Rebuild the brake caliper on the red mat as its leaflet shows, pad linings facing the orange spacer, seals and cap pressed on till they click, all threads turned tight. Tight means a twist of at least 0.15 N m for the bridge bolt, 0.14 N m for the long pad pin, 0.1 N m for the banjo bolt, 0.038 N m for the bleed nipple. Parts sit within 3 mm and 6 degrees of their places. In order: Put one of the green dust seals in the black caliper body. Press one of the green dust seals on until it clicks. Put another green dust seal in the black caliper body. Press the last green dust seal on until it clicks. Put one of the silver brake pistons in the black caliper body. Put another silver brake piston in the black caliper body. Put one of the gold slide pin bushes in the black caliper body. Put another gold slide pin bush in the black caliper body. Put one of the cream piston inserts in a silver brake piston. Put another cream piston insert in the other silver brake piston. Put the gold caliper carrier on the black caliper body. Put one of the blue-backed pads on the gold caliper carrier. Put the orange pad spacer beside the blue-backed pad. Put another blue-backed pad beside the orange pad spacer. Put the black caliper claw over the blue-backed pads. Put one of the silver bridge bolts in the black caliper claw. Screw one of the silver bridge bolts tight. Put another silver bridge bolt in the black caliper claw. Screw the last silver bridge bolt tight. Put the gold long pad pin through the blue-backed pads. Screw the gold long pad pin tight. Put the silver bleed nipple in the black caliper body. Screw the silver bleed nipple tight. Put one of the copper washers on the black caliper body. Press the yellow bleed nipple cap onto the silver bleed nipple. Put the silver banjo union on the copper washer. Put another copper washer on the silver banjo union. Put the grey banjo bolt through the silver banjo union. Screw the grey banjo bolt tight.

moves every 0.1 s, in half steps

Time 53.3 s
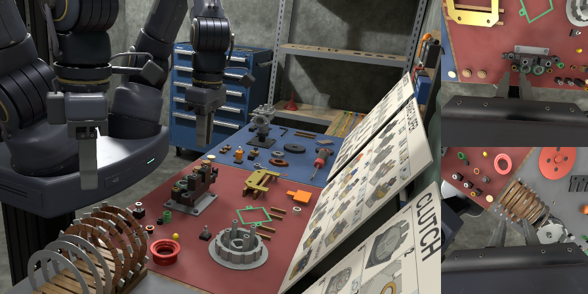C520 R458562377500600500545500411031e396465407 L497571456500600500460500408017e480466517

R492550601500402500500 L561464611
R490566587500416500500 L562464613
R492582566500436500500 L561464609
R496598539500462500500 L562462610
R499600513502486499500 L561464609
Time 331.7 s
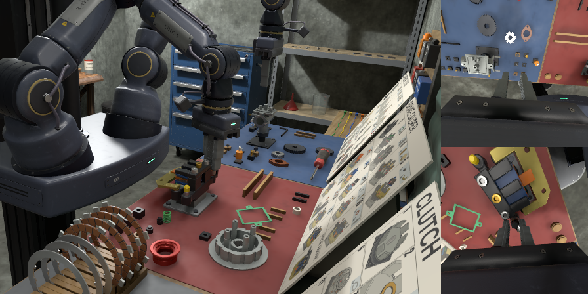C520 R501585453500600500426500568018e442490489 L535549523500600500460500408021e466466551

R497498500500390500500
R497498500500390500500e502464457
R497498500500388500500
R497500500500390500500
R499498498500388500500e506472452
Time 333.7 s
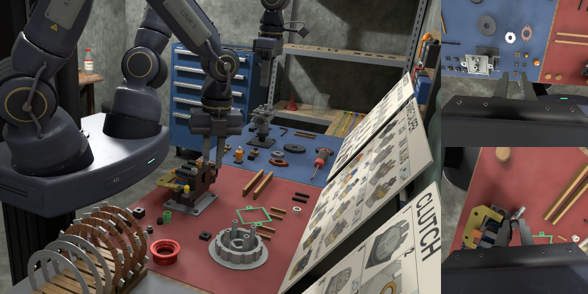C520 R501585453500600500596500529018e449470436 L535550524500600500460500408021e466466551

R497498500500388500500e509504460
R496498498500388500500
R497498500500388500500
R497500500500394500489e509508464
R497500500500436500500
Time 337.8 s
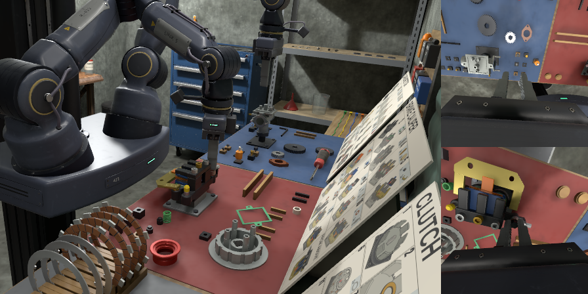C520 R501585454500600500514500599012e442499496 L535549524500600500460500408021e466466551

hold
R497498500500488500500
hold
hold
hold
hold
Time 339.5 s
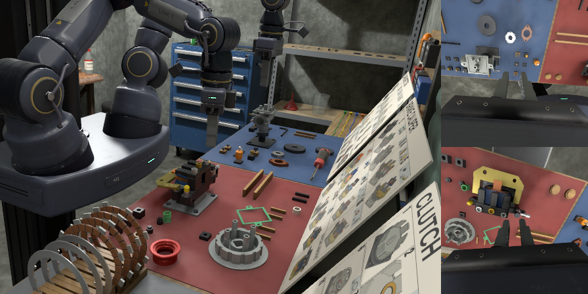C520 R500568451500600500502500600018e437492493 L535550524500600500460500408021e466465551

R459422445500414500500
R449442433500394500500
R446452430500386500500e452424414
R451458437501394502500e453438416
R459464448498412501500
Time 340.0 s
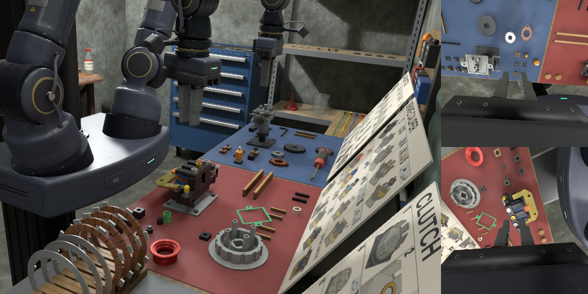C520 R487554434500600501420499560018e424471472 L535550524500600500460500408021e466466551

R471476462498438501500
R485488481498470501500
hold
R498498501500500500500
hold
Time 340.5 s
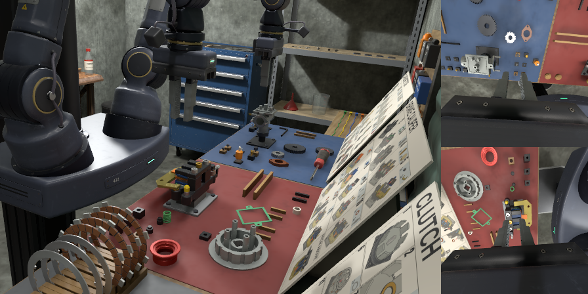C520 R485552431499600501409499542018e420467465 L535550524500600500460500408021e466466551

hold
hold
R497500500
hold
hold
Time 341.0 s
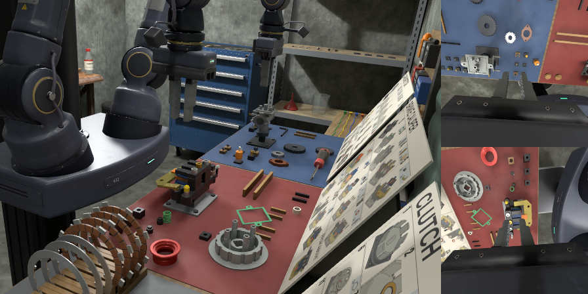C520 R485552431499600501409499542018e420467465 L535550524500600500460500408021e466466551

hold
hold
hold
hold
hold
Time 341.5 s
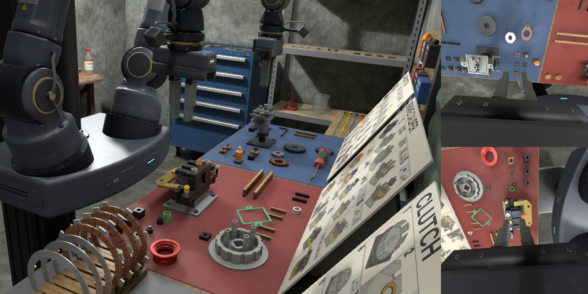C520 R485552431499600501409499542018e420467465 L535550524500600500460500408021e466466551

done
